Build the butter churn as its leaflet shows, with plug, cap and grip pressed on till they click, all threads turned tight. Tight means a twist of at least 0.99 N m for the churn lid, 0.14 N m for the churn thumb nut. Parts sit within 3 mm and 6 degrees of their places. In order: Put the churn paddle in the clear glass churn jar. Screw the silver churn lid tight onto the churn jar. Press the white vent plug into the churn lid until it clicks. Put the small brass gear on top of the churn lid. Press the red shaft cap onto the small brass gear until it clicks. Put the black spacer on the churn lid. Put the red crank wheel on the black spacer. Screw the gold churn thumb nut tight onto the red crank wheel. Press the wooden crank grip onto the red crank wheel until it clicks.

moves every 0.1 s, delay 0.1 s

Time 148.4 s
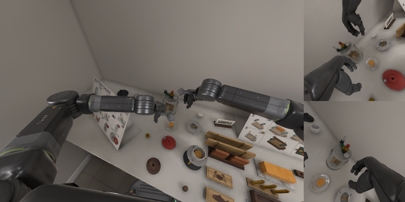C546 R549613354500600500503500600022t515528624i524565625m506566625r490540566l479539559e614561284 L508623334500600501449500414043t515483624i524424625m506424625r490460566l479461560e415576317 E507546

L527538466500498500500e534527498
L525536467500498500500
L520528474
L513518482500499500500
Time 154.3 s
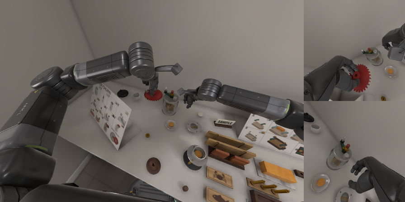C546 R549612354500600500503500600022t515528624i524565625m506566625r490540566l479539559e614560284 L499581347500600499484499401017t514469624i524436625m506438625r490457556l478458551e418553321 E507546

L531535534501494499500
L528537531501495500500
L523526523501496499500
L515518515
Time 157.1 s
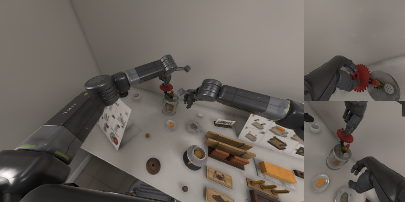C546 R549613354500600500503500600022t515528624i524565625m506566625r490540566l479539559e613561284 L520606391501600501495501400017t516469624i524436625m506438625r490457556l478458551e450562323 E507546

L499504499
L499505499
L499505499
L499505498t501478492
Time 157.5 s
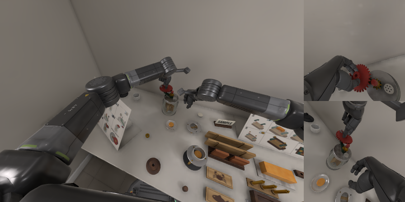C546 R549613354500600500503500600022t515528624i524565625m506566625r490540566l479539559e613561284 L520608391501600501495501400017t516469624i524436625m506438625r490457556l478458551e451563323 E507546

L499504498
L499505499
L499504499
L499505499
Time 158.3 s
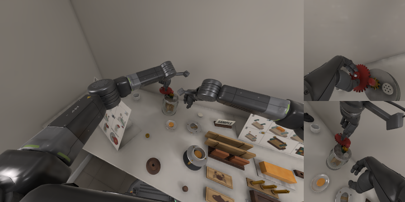C546 R549613354500600500503500600022t515528624i524565625m506566625r490540566l479539559e613561284 L520613391500600501496501400017t514469624i524436625m506438625r490457556l478458551e451565323 E507546

L498503499
L499498499
L499498499
hold
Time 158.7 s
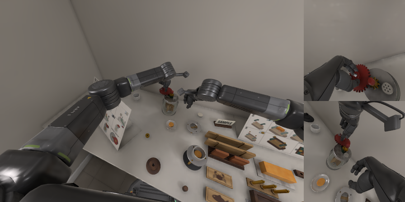C546 R549613354500600500503500600022t515528624i524565625m506566625r490540566l479539559e613561284 L520613392500600501496501400017t514469624i524436625m506438625r490457556l478458551e451566323 E507546

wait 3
Lt503480493i498512496m500508497
Lt501491498i499505499m500504499
Lt500501500i500499500m500499500
hold
Lt500501500i500498500m500498500
Lt500502500i500498500m500498500
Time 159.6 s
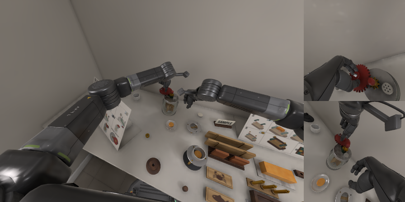C546 R549613354500600500503500600022t515528624i524565625m506566625r490540566l479539559e613561284 L520613391500600501496501400021t514472625i524434625m506436625r490457556l478458551e451566323 E507546

Lt500504500i500496500m500496500
Lt500507500i500494500m500493500r500501502l500501501
Lt501505500i500496500r500502506l501502505
Li500499500r500500505l500501504
Lr500501503l500501503
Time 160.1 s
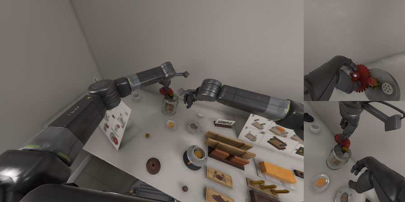C546 R549613354500600500503500600022t515528624i524565625m506566625r490540566l479539559e613561284 L520613391500600501496501400034t514478625i524428625m506429625r490459560l479460554e451566323 E507546

Lr500500502l500500502
Lr500500502
L499493499r500500503l501500502
L499484499
L499479499r500500502l500500502
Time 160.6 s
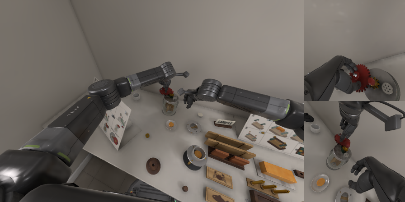C546 R549613354500600500503500600022t515528624i524565625m506566625r490540566l479539559e613561284 L520613391500600501496501400034t515478625i524429625m506429625r490459563l478460557e451566323 E507546

L498481499r500500502
L498487499r500501501
Ll501501501
hold
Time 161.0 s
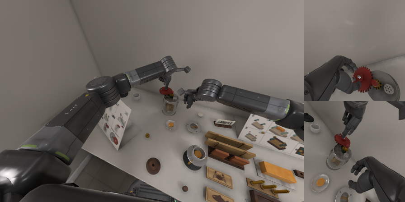C546 R549613354500600500503500600022t515528624i524565625m506566625r490540566l479539559e613561284 L520606391501600501496501400034t515478625i524429625m506429625r490459566l478460559e451563323 E507546

hold
L495490491500501500500t500503500i500496500m500497500
L491480482t500506500i500494500m500494500
L485468472500501500500t500505500
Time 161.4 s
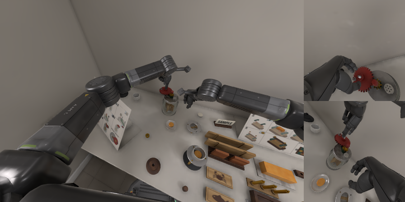C546 R549613354500600500503500600022t515528624i524565625m506566625r490540566l479539559e613561284 L519605390500600501496501400035t515479625i524428625m506428625r490460566l479461560e450562323 E507546

L482463467499501500500
L481459464e472482501
L482460463499501500500e475480500
L481462460499502500500
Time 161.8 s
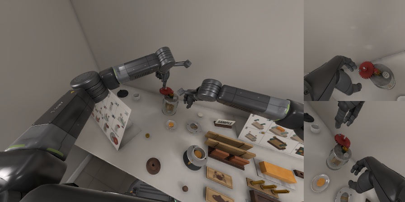C546 R549613354500600500503500600022t515528624i524565625m506566625r490540566l479539559e614561284 L513590377501600501494501400045t515483625i524423625m506423626r490460566l479461560e436555324 E507546

L479469458
L477486455499502501500
L477504455499502500500
L479525460499502500500e472515494
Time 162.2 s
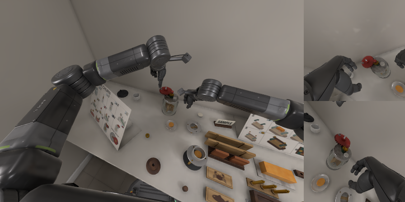C546 R549613354500600500503500600022t515528624i524565625m506566625r490540566l479539559e614561284 L506580363500600501492501400045t515483625i524423625m506423626r490460566l479461560e428553323 E507546

L483539467499502500500
L486548472
L488550476499501501500
L489550477499501500500
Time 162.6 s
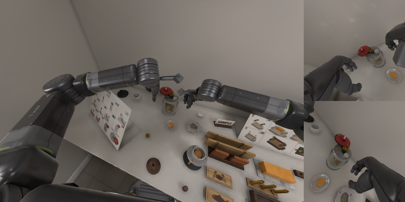C546 R549613354500600500503500600022t515528624i524565625m506566625r490540566l479539559e614561284 L500594349500600501490501401045t515483625i524423625m506423626r490460566l479461560e419561321 E507546

L489550477500502500500e485527490
L488549477500502500500e485526489
L488550476e486524489
L488549477500501500500
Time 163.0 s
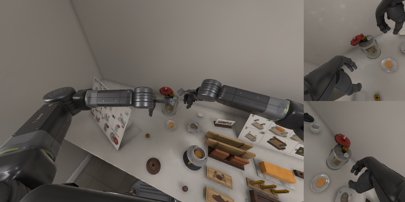C546 R549613354500600500503500600022t515528624i524565625m506566625r490540566l479539559e614561284 L495617339500600500487500401045t515483625i524423625m506423626r490460566l479461560e411575315 E507546

L489549478500501500500
L489548478
L490546479499501500500
L492534484500501500500e493515490
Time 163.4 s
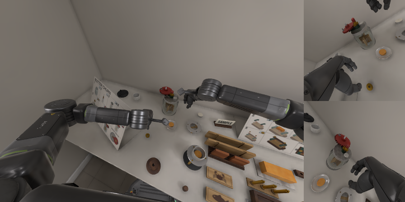C546 R549613354500600500503500600022t515528624i524565625m506566625r490540566l479539559e614561284 L490636330500600500486500401045t515483625i524423625m506423626r490460566l479461560e407585310 E507546

L495522489500501500500
L497510494
hold
hold
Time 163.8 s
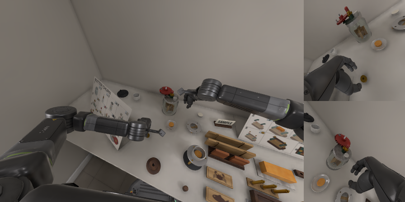C546 R549613354500600500503500600022t515528624i524565625m506566625r490540566l479539559e614561284 L489645327500600500485500401045t515483625i524423625m506423626r490460566l479461560e406587308 E507546

hold
L500510500
L500520501
L499526500
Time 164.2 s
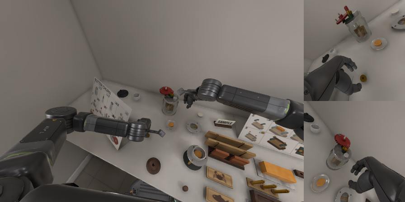C546 R549613354500600500503500600022t515528624i524565625m506566625r490540566l479539559e614561284 L489647327500600500485500401045t515483625i524423625m506423626r490460566l479461560e406589307 E507546

L499524500501500500500
L499521499
L500517499
hold
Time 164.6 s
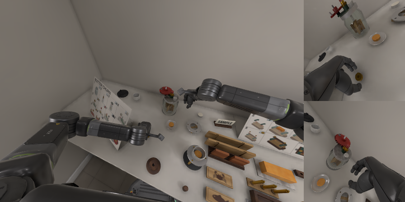C546 R549613354500600500503500600022t515528624i524565625m506566625r490540566l479539559e614561284 L489656327500600500485500401045t515483625i524423625m506423626r490460566l479461560e407593305 E507546

L500503499
Le501497502
hold
hold
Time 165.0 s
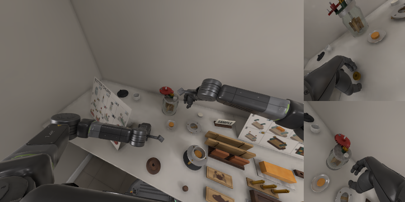C546 R549613354500600500503500600022t515528624i524565625m506566625r490540566l479539559e614561284 L489659327500600500485500401045t515483625i524423625m506423626r490460566l479461560e407594305 E507546

hold
Lt500493500i500505500m500505500
hold
Lt500493500i500505500m500505500
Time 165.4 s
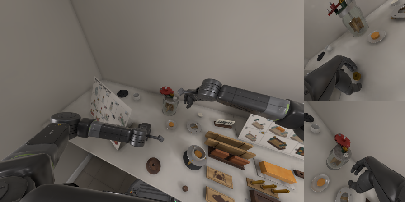C546 R549613354500600500503500600022t515528624i524565625m506566625r490540566l479539559e614561284 L489659327500600500485500401037t515479625i524427625m506426626r490460566l479461560e407593305 E507546

Lt500495500i500505500m500505500
Lt500496500i500505500m500505500
Lt500495500i500505500m500505500
Lt500495500i500505500m500505500
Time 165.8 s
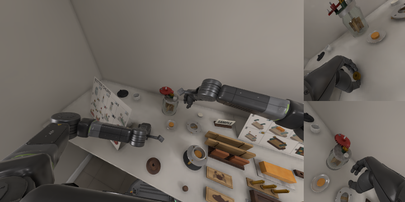C546 R549613354500600500503500600022t515528624i524565625m506566625r490540566l479539559e614561284 L489659327500600500485500401027t515474625i524432625m506431626r490460566l479461560e407593305 E507546

Lt500495500i500505500m500505500
Lt500500499i500501500m500505500
Lt501496499i499503499m500502499
Lt501488497i499506498m500504498r500499498l500499498
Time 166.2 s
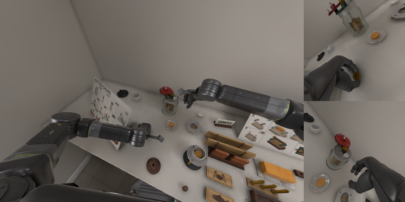C546 R549613354500600500503500600022t515528624i524565625m506566625r490540566l479539559e614561284 L489659327500600500485500401023t515473625i524434626m506436626r490460566l479461560e407593305 E507546

Lt502482495i499508498m500505497r500500497l500500497
Lt501485496i499507498r500500497l501500497
Lm500505498r500500497l501500497
Lr500500497
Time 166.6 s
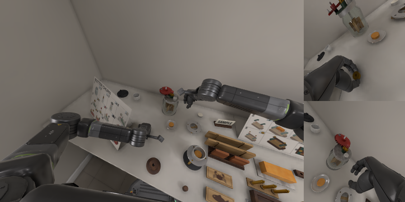C546 R549613354500600500503500600022t515528624i524565625m506566625r490540566l479539559e614561284 L489659327500600500485500401021t515471624i524434626m506436625r490460562l479461556e407593305 E507546

Lr500500497l500500498
Lr500500497l500500498
L500497499
L500486500r500499497l500499498
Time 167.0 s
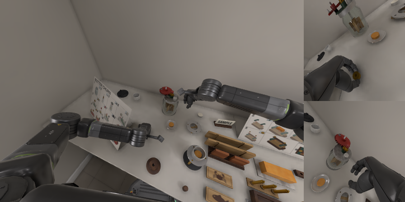C546 R549613354500600500503500600022t515528624i524565625m506566625r490540566l479539559e614561284 L489659327500600500485500401021t515471624i524434625m506436625r490460559l479461554e407593305 E507546

L501472500
L507458503
L513449507500501500500r499499499l500499499e510478517
L518444509t502486496i499508498m500506498e516474520
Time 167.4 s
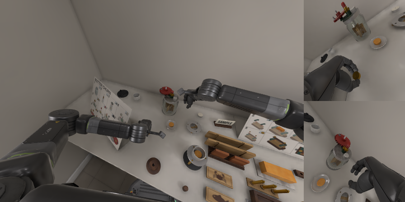C546 R549613354500600500503500600022t515528624i524565625m506566625r490540566l479539559e614561285 L491647328500600500485500401021t515471624i524434625m506436625r491459557l479460552e407590307 E507546

L519442510t502484496i499509498m500507498r499499499l500499499e518473520
L519443509t502482494i498510497m500508497r500498499l500499499e520475518
L518444509t502482495i498510497e520474517
L518444509e521472516
